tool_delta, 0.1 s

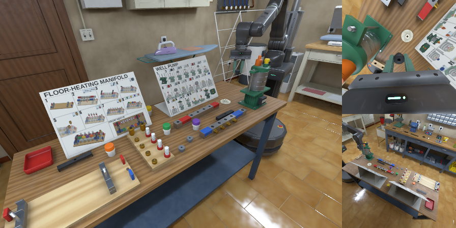R 393 313 985, 0 100 0, -98 0 21, 27. Base. Camera 1297, -2 52 85, 100 4 0

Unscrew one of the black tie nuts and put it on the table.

R485513525500500518473
